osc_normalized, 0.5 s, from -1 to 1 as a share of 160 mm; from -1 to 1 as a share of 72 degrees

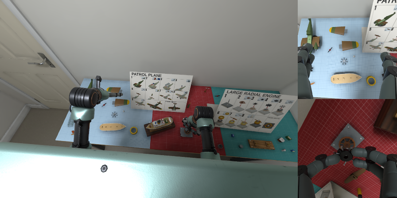R 368 -242 90, -3 0 -100, 73 69 -2, 20, tips 0 -21 129, 12 15 130, -12 17 131. L 460 261 318, 61 6 -79, -2 -100 -9, 126, tips 0 75 145, 12 -74 147, -12 -74 147. Base. Camera 120 5 863, 50 4 -86, 8 -100 0

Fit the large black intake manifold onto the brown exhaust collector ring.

[-0.001, -0.001, -0.013, -0.027, -0.014, 0.003, 0.91, 0.000, 0.000, 0.000, 0.000, 0.000, 0.000, 0.000, 0.000, 0.000, 0.000, 0.000, 0.000, 0.000, 0.000, 0.000, -1.00, 0.000, 0.000, 0.000, 0.000, 0.000, 0.000, 0.000, 0.000, 0.000, 0.000, 0.000, 0.000]
